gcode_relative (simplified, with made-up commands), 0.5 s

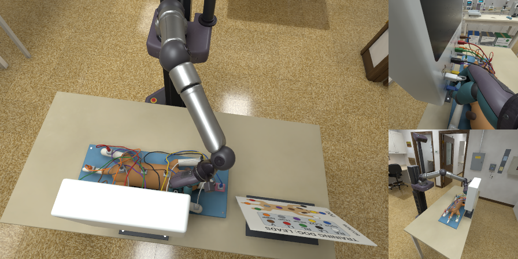R 781 133 210, 58 -5 -81, -8 -100 0, 0, tips 12 40 123, 15 61 126, 7 45 63, -11 43 56, -22 42 51. Base. Camera 920 160 1079, -44 0 -90, -12 99 5

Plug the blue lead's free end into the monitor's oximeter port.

G91 G1 X-1.7 Y-5.3 Z0.6
M100 (base) 0.1 0.1 0.1
